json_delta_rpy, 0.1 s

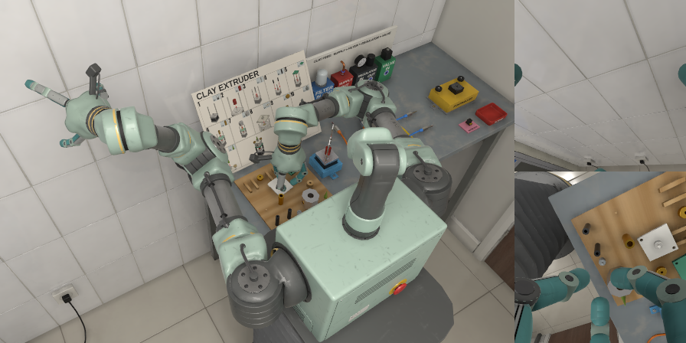R 366 -93 189, 0 0 -100, 57 -82 0, 23, tips 0 -19 146, 17 10 147, -17 10 146. L 572 357 542, 91 24 -35, 25 -97 -2, 142, tips 0 82 147, 71 -41 147, -71 -41 147. Base. Camera -254 419 1236, 52 -35 -78, -54 -84 1

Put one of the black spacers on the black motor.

{"right": {"position": {"x": -1.7, "y": 5.4, "z": -20.3}, "rotation": {"roll": 0.1, "pitch": -0.1, "yaw": -0.8}}, "left": {"position": {"x": 0.0, "y": 0.6, "z": -0.1}}}
